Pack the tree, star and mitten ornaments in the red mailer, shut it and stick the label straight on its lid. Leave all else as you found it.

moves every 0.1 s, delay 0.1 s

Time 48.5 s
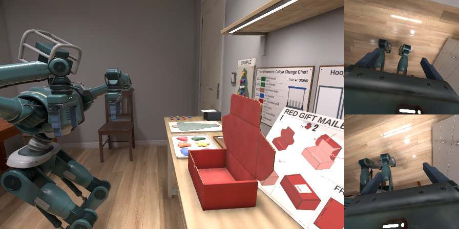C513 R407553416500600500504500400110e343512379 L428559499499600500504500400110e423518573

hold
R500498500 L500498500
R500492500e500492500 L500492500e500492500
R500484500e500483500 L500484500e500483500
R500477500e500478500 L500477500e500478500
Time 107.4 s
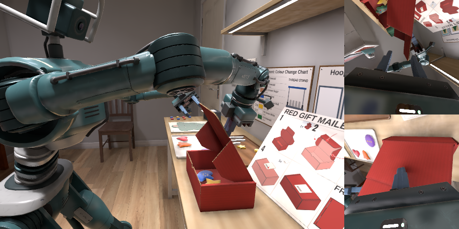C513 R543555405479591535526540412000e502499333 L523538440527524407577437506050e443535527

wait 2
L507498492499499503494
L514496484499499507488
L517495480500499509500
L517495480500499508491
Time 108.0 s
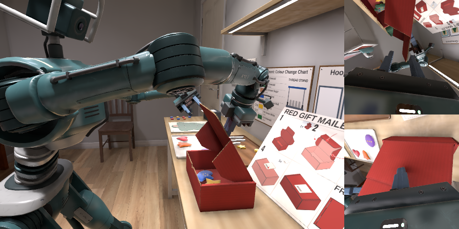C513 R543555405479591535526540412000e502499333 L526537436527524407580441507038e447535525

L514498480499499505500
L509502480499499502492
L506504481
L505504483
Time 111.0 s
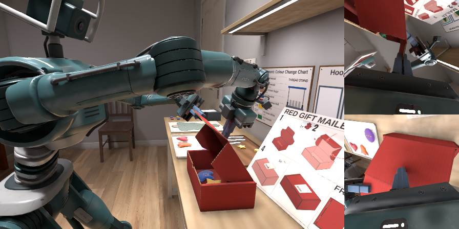C513 R542556405476590536537542417000e502500333 L529542423535517408556417506002e453542520

R498502501502492497500 L493511499503500466500
R498502500502492497500 L494512499503500466500
R499503499502492497500 L496513499503500466500
R499503500502492496500 L497513500503500466500e484538480
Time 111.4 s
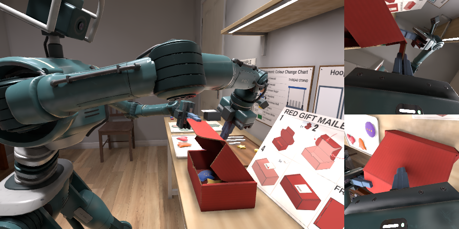C513 R541557405476590536548543424000e502501332 L526547422540504408512401501002e445555517

R499502500502492496500 L499513500503500466500
R498502500502492497500 L500513500504500466500
R498502500502492497500 L501514500504499466500
R498503499502493497500 L502513500504499467500
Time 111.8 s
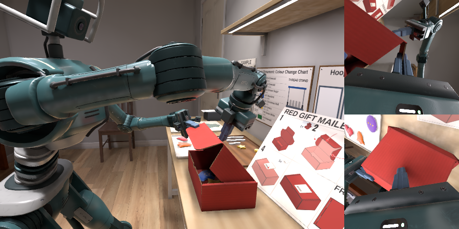C513 R541558405477591535559542431000e502503331 L525552422538489408464407497002e438571507

R499502499502493497500 L504512500504499467500
R499502500502493497500 L505511500504500468500
R499502500501493498500e500500501 L505510500504499472500
R499502500501496499500 L503507500503499482500
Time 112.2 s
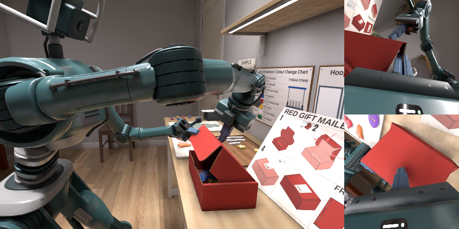C513 R540559405477591536568541439000e502504330 L527557423529476407426433494002e438581494

hold
hold
hold
L499498500500499507500
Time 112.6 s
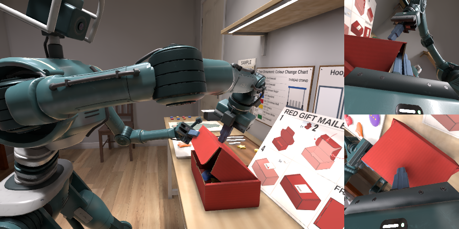C513 R540559405477590536569541441000e502503330 L527558422527475407420441493002e439583490

L497496499499499515500
L495494499498499522500e492490523
L494492499498500528500
L494490500497500530500
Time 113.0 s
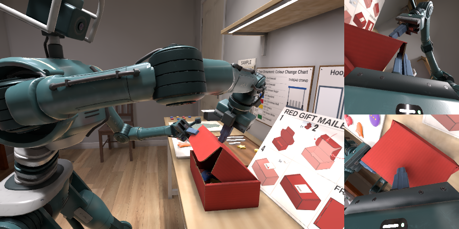C513 R540559405477590536569541441000e502503330 L525557422534480408437423494002e436581495

L494490500497500529500
L495492499497501523500
R500501500 L497494499498501517516
L498497499499501509500
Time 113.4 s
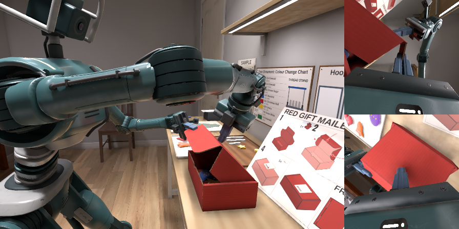C513 R540559405476590536569542441000e502503330 L523553422540491409471404497002e436572507

L499499500
hold
L499500502500500500500
L495499510500500503500
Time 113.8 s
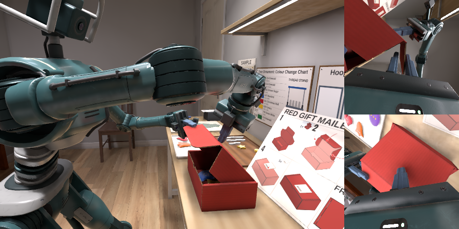C513 R540559405477590536569541441000e502503330 L523553422540492408476403498018e437570509

L491497520500501506497
L489495524503502507500
L490493523507504506492e496473524
L494487518517511503500e515462523
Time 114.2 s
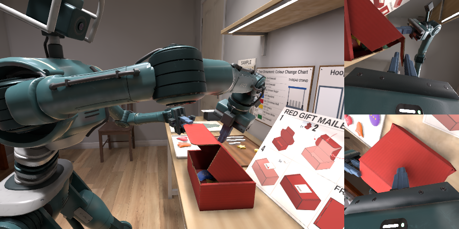C513 R540559405477590536569541441000e502503330 L519551430538498408484401495011e433566515

L499483512526517501493e534456516
L501482501531513504500
L499484488532505509500
L497487474532496512500
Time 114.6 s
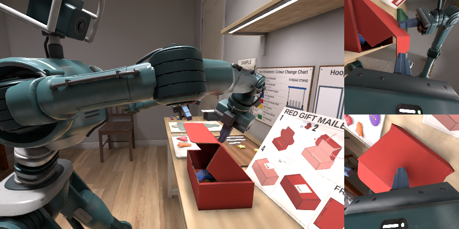C513 R540559405477590536569541441000e502503330 L518544433520534408485408462000e444549522

L497491464531489511500
L500498461530484500500
L504503462529483487500
L505505464529485480500
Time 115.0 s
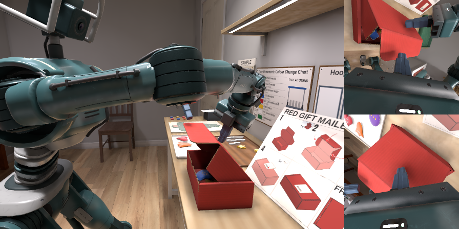C513 R540559405477590536569541441000e502503330 L517542418529572437501434425000e464531515

L505505465527486480500
L504503471522488483500
L503502479516491488500
L502501489508495494500
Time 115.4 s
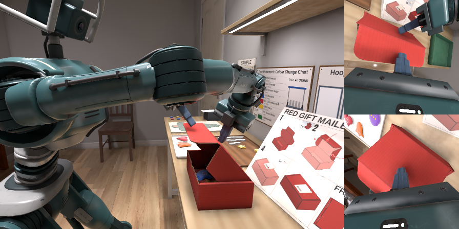C513 R540559405477590536569541441000e502503330 L519544404558577474503466406000e481518494

L501501496503498498500
hold
hold
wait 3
L499501500
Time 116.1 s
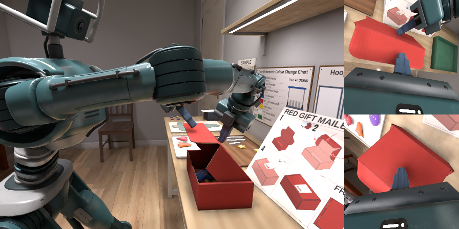C513 R540559405477590536569541441000e502503330 L519545402561577480505470405000e485516487

hold
hold
hold
R498502500 L493507501499501500500
R495504500500501500500 L487514502499503500500
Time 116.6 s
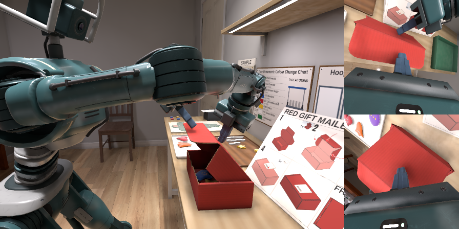C513 R540559405477590536569541441000e502503330 L519545402561577479505470405000e485516487

R494505500 L486517503
R495505499499501499500 L490517502500502500500e497507506
R498503499500501499500 L496518500e498507504
R499502499500501500500 L500518500e499507501
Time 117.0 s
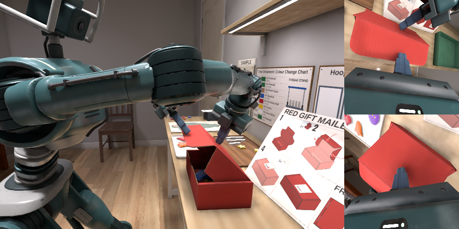C513 R538561405478591536569541440000e502503328 L514551403560576477502470405000e483520490

R499502500 L504518500
L507515500
R499500500 L508514501
R499501500 L509514501
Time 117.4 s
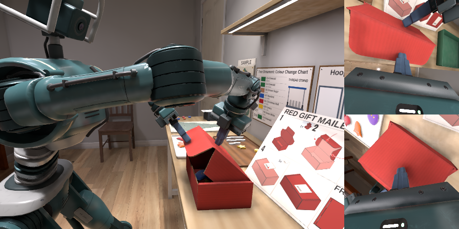C513 R538561405478591536568541439000e502504327 L515558403560576477502470405000e483523491

R499501500 L511512501
R499502500 L511510501
R498502500 L511509501
R498503500 L511507500
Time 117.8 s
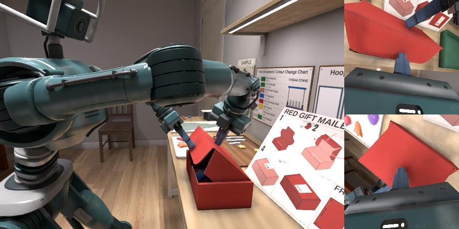C513 R537561405478591536568541439000e502504327 L519564403560577477502470405000e482526491

R497503500 L511506500
R497503500 L510505500
R497503500
L503500500
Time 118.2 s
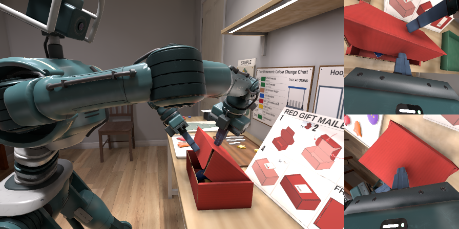C513 R537562405478591536568540439000e502504327 L523566404560577477502470405000e482528491

hold
hold
R496505500 L501503500
R493508499 L501506500500499500500
R492509499 L500507500
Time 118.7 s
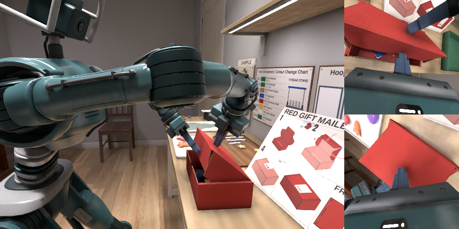C513 R536563405479591536568540439000e502504326 L523568404560577477502470405000e482528491

R493509500499499500500 L500507501
R494508500499499499500e499496499 L499507500
R494509500498499498500e499496499 L499506500
R494508500498500498500 L498505499499499499500
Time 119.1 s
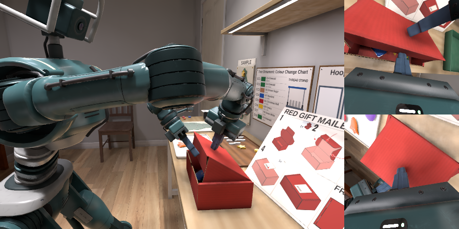C513 R534566405480591535569539439000e501504325 L522571404560577477503470405000e482530491

R495508500497500498500 L498504500
R495507500497499498500 L498503500
R495507500498499497500 L498503500
R496508500498499498500 L497503500
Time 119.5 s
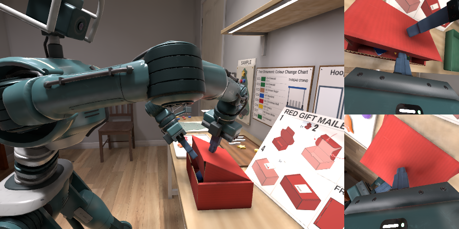C513 R532568404484593532571534438000e501503325 L521573404560577477503469405000e481532491

R496507500498500498500 L497502499
hold
hold
hold
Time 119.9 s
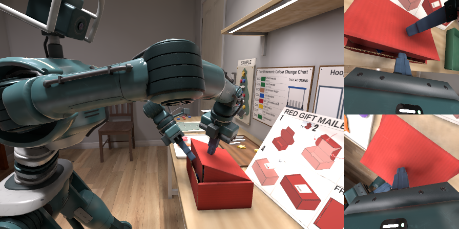C513 R532570404487594530572530438000e501502325 L519574404560577477503469405000e481533491

R497507500498499498500 L494492500
R495512499496499496500 L487485501500500500500e502488501
R495514499496499495500 L484481510502500502500e500483506
R497513500496499495500 L484482521504500506500
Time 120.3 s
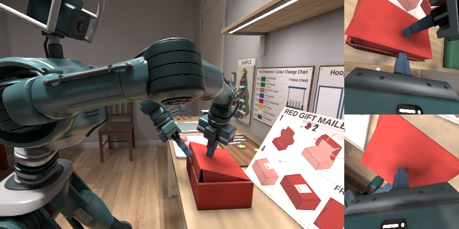C513 R530573404490596527574525437000e501502325 L516570404560577478503470405000e481531491

R498513500496500495500 L486483533506501509500
R499513500497500496500 L488483543507501512500
R500513500498500497500 L488483548508501513500
R500513500498500497500 L488483549508501513500
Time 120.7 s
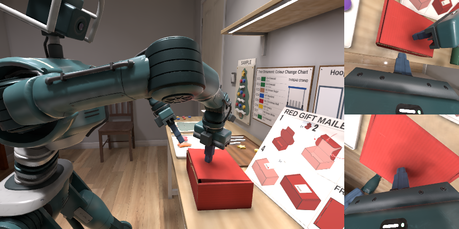C513 R530578404496597522575517437000e501501326 L510563419548586484506478403000e477524500

R500509500 L488483549508501514500
Re500501500 L489483549508501514500e477481525
L489483548509501514500
L489483546508501513500
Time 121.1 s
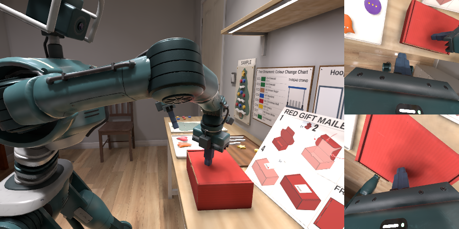C513 R530580404499598521576514436000e501502327 L505555439531595493507490401000e468516513

L491486537506501510500
L494490527505500507500
L497495514503500505500
L500498505
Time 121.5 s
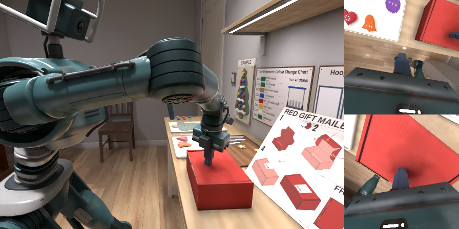C513 R530580404499598521576514436000e501502327 L501550453518598500507499400000e460513519

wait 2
L500500500
hold
R500503500
R500505500e500498502
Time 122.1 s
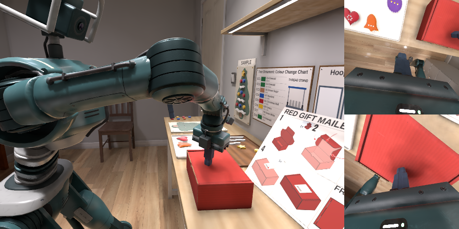C513 R530580404499598521576515436000e501502327 L501550454517599501507499400000e460512519

Re500498502
hold
hold
R500494500 L501501500500500500512
R499481499499500500500
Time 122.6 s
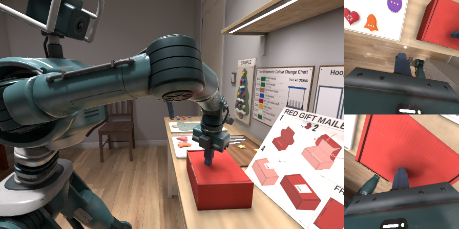C513 R530580404499598521576514436000e501501328 L501550454517599501507499400000e460512519

R496465497498498497500 L500500499
R492458493496495493500
R491464491495494492500e489471493
R491476491495495492500
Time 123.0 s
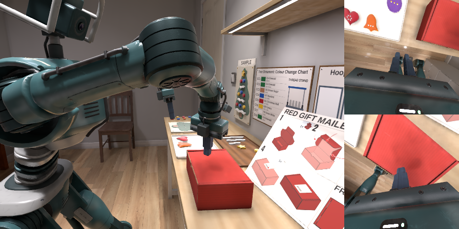C513 R528568403503598518579509439000e499494325 L501550454517599501507499400012e460512519

R495488494497497495500
R498496498
hold
hold
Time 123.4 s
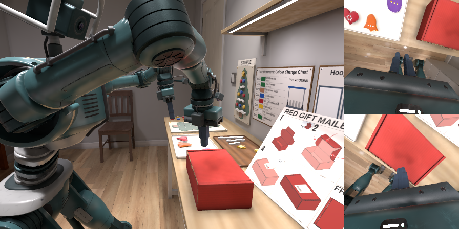C513 R526561400510599514582500442000e496487324 L501550454517599501507499400012e460512519

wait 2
B501501501
B502504502
B504507504
B505510506
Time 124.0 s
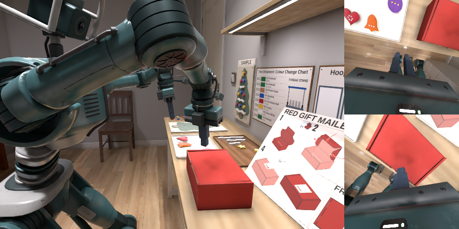C513 R526561401510599514582500443000e497487325 L501550455517599501507500400012e460512520

B507512508
B508515509
B509517511
B511520513
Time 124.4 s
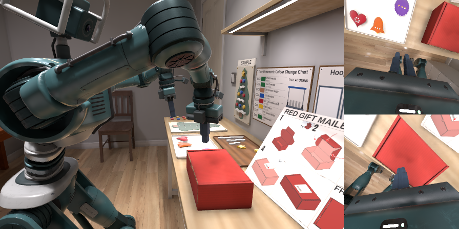C513 R528561410509599514583500445000e500487332 L502550463517599501510499400012e460512526

B512523514
B514525515
B514527517
B515529519
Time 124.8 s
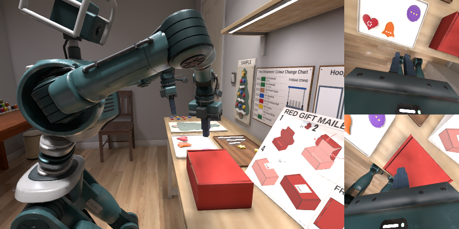C513 R532561426509599514586500448000e507487346 L503550478517599502514499401012e458512538

B516531520
B518533520
B519535521
B519536523
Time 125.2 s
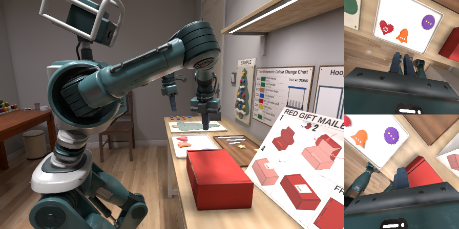C513 R535561448508599515589500453000e515487366 L504550498517599503520499402012e455512555

B520537524
B520538524
B521540524
B521541525
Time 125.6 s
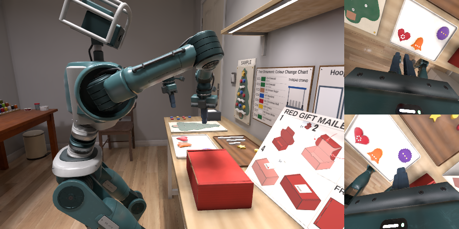C513 R538561474507599515592500460000e523487390 L503550521517599504527499404012e450512575

B521541526
B521541526
B522541526
B522541526
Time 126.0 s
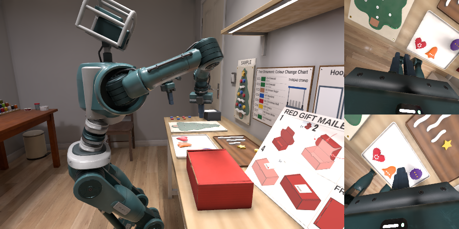C513 R538561502505599516594500467000e530487417 L500550547516599505534499406012e443512596

B522541526
B522541525
B521540525
B520539525
